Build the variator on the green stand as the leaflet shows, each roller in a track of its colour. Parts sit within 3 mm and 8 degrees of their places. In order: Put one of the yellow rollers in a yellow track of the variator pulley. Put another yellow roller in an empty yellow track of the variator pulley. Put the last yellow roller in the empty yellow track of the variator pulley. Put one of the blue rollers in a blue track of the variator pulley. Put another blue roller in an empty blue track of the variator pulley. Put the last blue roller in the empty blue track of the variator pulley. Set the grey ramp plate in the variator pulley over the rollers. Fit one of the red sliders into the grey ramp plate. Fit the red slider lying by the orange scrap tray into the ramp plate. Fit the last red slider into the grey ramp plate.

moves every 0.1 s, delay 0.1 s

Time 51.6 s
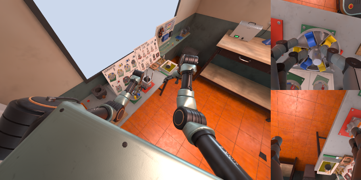C557 R578641357502600509410498544126t500425646i512574647m488574647e558598274 L507681362499600497441497419032t500517646i512459646m488477646e472620293

L468490458500511500500
L463501452500514500500
L462509449500515500500
L462514449500516500500
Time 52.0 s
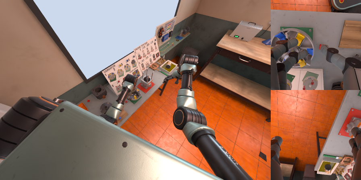C557 R578641357502600509410498544126t500425646i512574647m488574647e558598274 L493678344500600498428498431032t500517646i512459646m488477646e463628276

L463515452501516500500
L463518451501516500500
L465520453500514500500
L467523456500513500500
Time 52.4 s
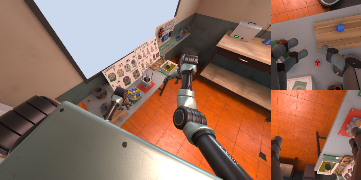C557 R578641357502600510410498544126t500425646i512574647m488574647e559598275 L477685324500600499414499449032t500517646i512459646m488477646e446631254

L471524461500511500500
L481522474500507500500
L490520485500504500500
L496512493
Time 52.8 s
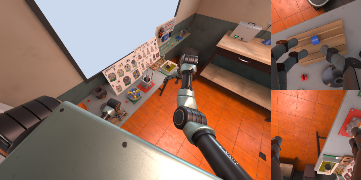C556 R578641357502600510410498544126t500425646i512574647m488574647e559598275 L467695310500600500407500462032t500517646i512459646m488477646e433626240

hold
hold
hold
L501509500501501500500
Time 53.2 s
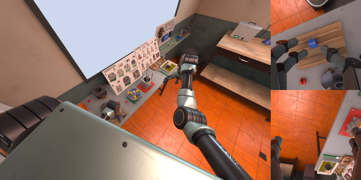C557 R578641357502600510410498544126t500425646i512574647m488574647e559598275 L466697309500600499407500463032t500517646i512459646m488477646e431626239

L502518501
L503518501
L503512501
L502506501
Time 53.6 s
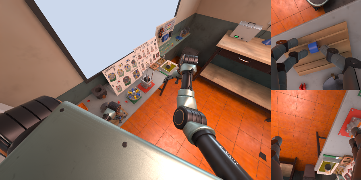C557 R578641357502600510410498544126t500425646i512574647m488574647e559598275 L467704310500600500407500464032t500517646i512459646m488477646e433626239

hold
hold
hold
Lt500498500m500508500
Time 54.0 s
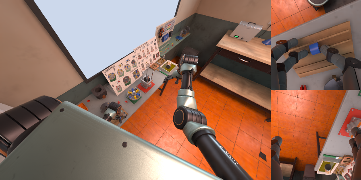C557 R578641357502600510410498544126t500425646i512574647m488574647e559598275 L467705310500600500407500464032t500517646i512459646m488477646e434627240

hold
hold
hold
Lm500502500
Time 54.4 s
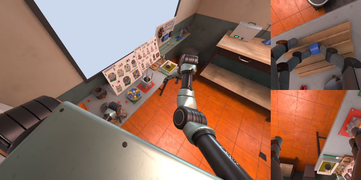C557 R578641357502600510410498544126t500425646i512574647m488574647e559598275 L467705310500600500407500464027t500516646i512459646m488484646e434627240

Lm500503500
Lm500504500
Lt500499499m500505500
Lm500505500
Lt500498498
Lm500503499
Lt500496498m500502498
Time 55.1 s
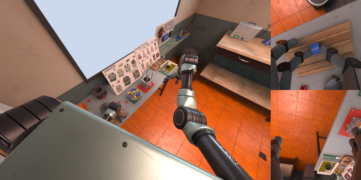C557 R578641357502600510410498544126t500425646i512574647m488574647e559598275 L467705310500600500407500464027t500517645i512459646m488487648e434627240

L500498499500501500500
L501488501500504500500
L503476506500508500500
L509469518500518500500
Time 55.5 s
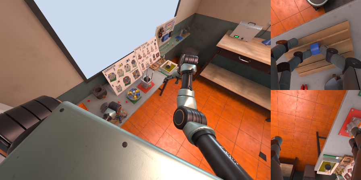C557 R578641357502600510410498544126t500425646i512574647m488574647e559598275 L467703310500600500406500466026t500516644i512459646m488486647e434627240

L515466530500528500500
L518470536500534500500
L518476537500535500500
L518480536500535500500
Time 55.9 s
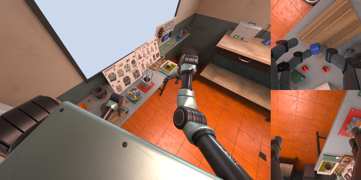C556 R578641357502600510410498544126t500425646i512574647m488574647e559598275 L473690322500600500400500503026t500515644i512459646m488485647e438629250

L518481536500536500500
L517482535500536500500
L518483537501536500500
L520485540501536500500
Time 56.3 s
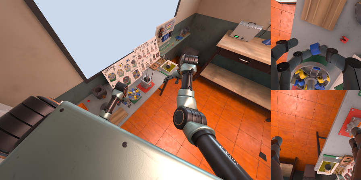C557 R578641357502600510410498544126t500425646i512574647m488574647e559598275 L480682338500600500415500553026t500515644i512459646m488485647e446630266

L521488541500534500500
L519495538500529500500
L515504530501522500500
L509513517501513500500
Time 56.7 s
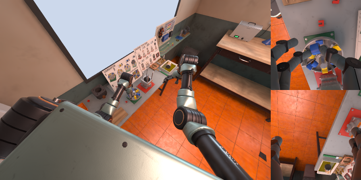C557 R578641357502600510410498544126t500425646i512574647m488574647e558598274 L489678355500600499451501587026t500515644i512459646m488485647e456627283

L503517505
L500511500
L500502499501500499500
hold
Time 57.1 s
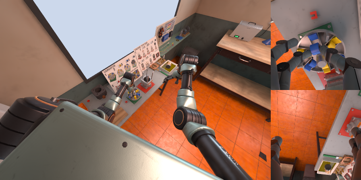C557 R578641357502600510410498544126t500425646i512574647m488574647e558598274 L491684360500600500461500592026t500515644i512459646m488485647e459625287

L500499499
L500500499500500500500
L500506500499502499500
L501511501498503498500
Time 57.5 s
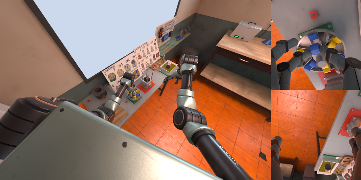C557 R578641357502600510410498544126t500425646i512574647m488574647e558598274 L491684360501600500461500592026t500515644i512459646m488485647e459625287

L501512500
L500511499
L500509498500501500500
L500507499
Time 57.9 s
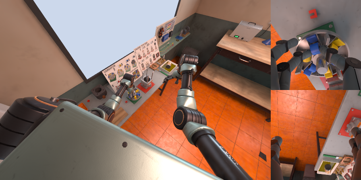C557 R578641357502600510410498544126t500425646i512574647m488574647e558598274 L492689361502600498464503593026t500515644i512459646m488485647e459625288

hold
hold
hold
L500499499t500501502m500490500
